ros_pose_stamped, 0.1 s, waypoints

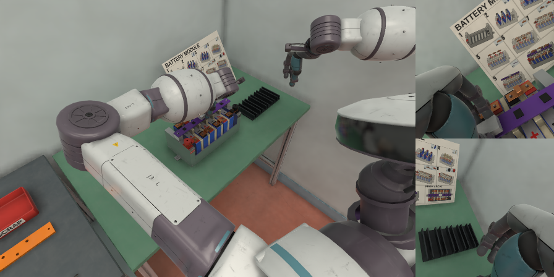R 638 -339 299, -1 0 -100, 86 -52 -1, 31, tips 21 32 154, 34 84 155, 9 84 155. L 770 -16 163, 3 2 -100, -96 -27 -3, 18, tips 21 -38 152, 34 -76 154, 8 -77 154. Base. Camera 101 331 850, 58 -32 -75, -50 -87 -2
right_pose: {position: {x: 0.6380, y: -0.3391, z: 0.2994}, orientation: {x: -0.870, y: -0.492, z: 0.003, w: 0.003}}
right_gripper: {position: 0.0314}
right_thumb: {thumb_x: 0.0209, thumb_y: 0.0321, thumb_z: 0.1535}
right_index: {index_x: 0.0340, index_y: 0.0841, index_z: 0.1550}
right_middle: {middle_x: 0.0091, middle_y: 0.0837, middle_z: 0.1547}
left_pose: {position: {x: 0.7703, y: -0.0161, z: 0.1629}, orientation: {x: -0.795, y: 0.606, z: -0.006, w: 0.014}}
left_gripper: {position: 0.0180}
left_thumb: {thumb_x: 0.0214, thumb_y: -0.0383, thumb_z: 0.1525}
left_index: {index_x: 0.0339, index_y: -0.0764, index_z: 0.1542}
left_middle: {middle_x: 0.0084, middle_y: -0.0769, middle_z: 0.1539}
base: {forward: 0.0000, left: 0.0000, turn_left: 0.000}

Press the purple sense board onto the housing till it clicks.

right_pose: {position: {x: 0.6380, y: -0.3386, z: 0.2995}, orientation: {x: -0.873, y: -0.488, z: 0.005, w: 0.002}}
right_gripper: {position: 0.0316}
right_thumb: {thumb_x: 0.0208, thumb_y: 0.0322, thumb_z: 0.1535}
right_index: {index_x: 0.0339, index_y: 0.0842, index_z: 0.1550}
right_middle: {middle_x: 0.0091, middle_y: 0.0840, middle_z: 0.1547}
left_pose: {position: {x: 0.7703, y: -0.0161, z: 0.1559}, orientation: {x: -0.797, y: 0.604, z: -0.010, w: 0.015}}
left_gripper: {position: 0.0036}
left_thumb: {thumb_x: 0.0244, thumb_y: -0.0648, thumb_z: 0.1429}
left_index: {index_x: 0.0317, index_y: -0.0625, index_z: 0.1493}
left_middle: {middle_x: 0.0077, middle_y: -0.0642, middle_z: 0.1486}
base: {forward: -0.0003, left: 0.0005, turn_left: 0.001}
